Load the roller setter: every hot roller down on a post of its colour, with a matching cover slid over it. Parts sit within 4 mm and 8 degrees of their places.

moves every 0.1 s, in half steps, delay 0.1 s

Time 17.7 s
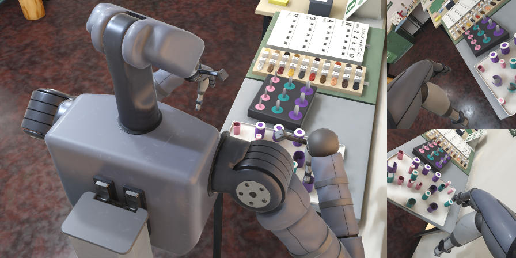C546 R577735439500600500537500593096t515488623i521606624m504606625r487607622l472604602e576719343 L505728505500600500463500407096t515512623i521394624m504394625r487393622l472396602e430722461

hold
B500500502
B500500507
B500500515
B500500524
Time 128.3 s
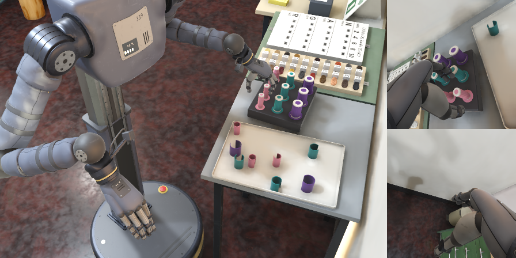C546 R458735399500600500574500433096t515488623i521606624m504606625r487607622l472604602e369719434 L555771552500600501400500506062t515492625i524415625m507414626r490460566l479461559e463723598

L451520404e516512489
L451518404500498500500e516518479
L449518405e524522478
L448520404e526524470
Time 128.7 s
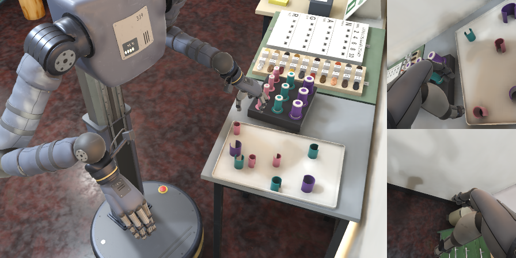C546 R458735399500600500574500433096t515488623i521606624m504606625r487607622l472604602e369719434 L545774534500600500400500504062t515492625i524415625m507414626r490460566l479461559e465725596

L451522404499498502500e530526465
L452524408e537526463
L463530431e527522468
L474532455e518514476
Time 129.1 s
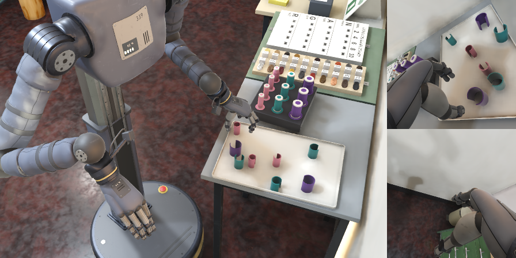C546 R458735399500600500574500433096t515488623i521606624m504606625r487607622l472604602e369719434 L534780513500600500400500503062t515492625i524415625m507414626r490460566l479461559e473732587

L487520477e511506489
hold
hold
hold
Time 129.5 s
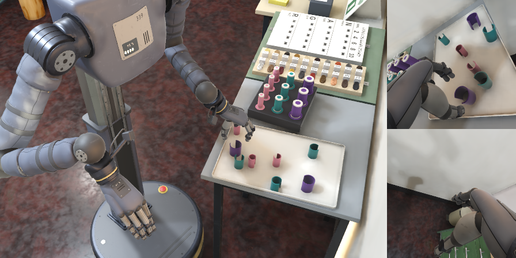C546 R458735399500600500574500433096t515488623i521606624m504606625r487607622l472604602e369719434 L532783510500600500400500503062t515492625i524415625m507414626r490460566l479461559e474732585

hold
L500526500t500497500i500504500m500504500
L499552502t500496500i500505500m500505500
L499554502t500496500i500505500m500505500
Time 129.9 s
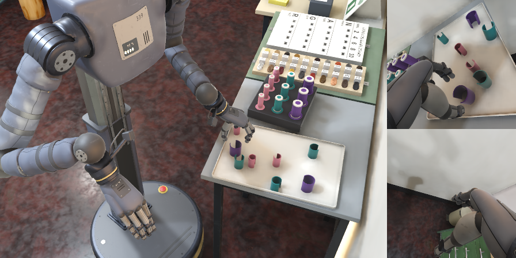C546 R458735399500600500574500433096t515488623i521606624m504606625r487607622l472604602e369719434 L532787510500600500400500503059t515491625i524417625m507417626r490460566l479461559e474732585

L502544501t500496500i500505500m500506500
L500524500t500496500i500505500m500506500
L500508500t500496500i500505500m500506500
Lt500496500i500505500m500506500
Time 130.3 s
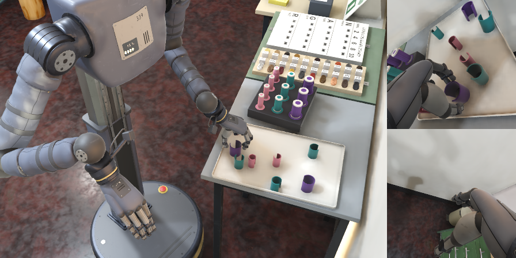C546 R458735399500600500574500433096t515488623i521606624m504606625r487607622l472604602e369719434 L532794510500600500400500503046t515485625i524424625m507425626r490460566l479461559e473733584

Lt500496500i500505500m500506500
Lt500495500i500505500m500506500
Lt499500500i500505500m500501500
Li500505500
